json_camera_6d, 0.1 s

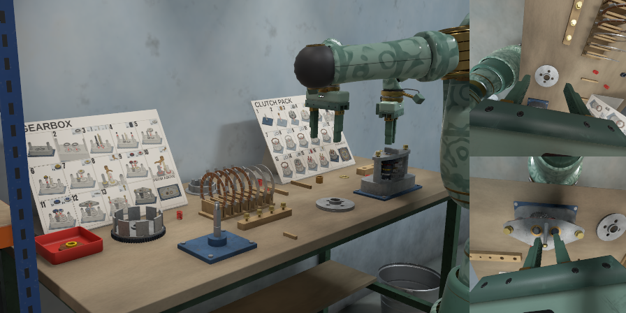R 480 -52 1609, 0 98 21, -52 18 -84, 24. L 242 -56 1390, 0 97 22, -66 -17 73, 67. Base. Camera 466, 0 -98 -22
{"right": {"position": [0.480, -0.052, 1.609], "rotation": [0.854, 0.105, -0.509, -0.520, 0.177, -0.836], "gripper": 0.024}, "left": {"position": [0.242, -0.056, 1.390], "rotation": [-0.753, 0.143, -0.642, -0.658, -0.171, 0.734], "gripper": 0.067}, "base": [0.000, 0.000, 0.000]}

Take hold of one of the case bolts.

{"right": {"position": [0.476, -0.051, 1.604], "rotation": [0.996, 0.009, -0.084, -0.084, 0.207, -0.975], "gripper": 0.028}, "left": {"position": [0.242, -0.056, 1.390], "rotation": [-0.753, 0.143, -0.642, -0.658, -0.170, 0.734], "gripper": 0.067}, "base": [0.000, 0.000, 0.000]}
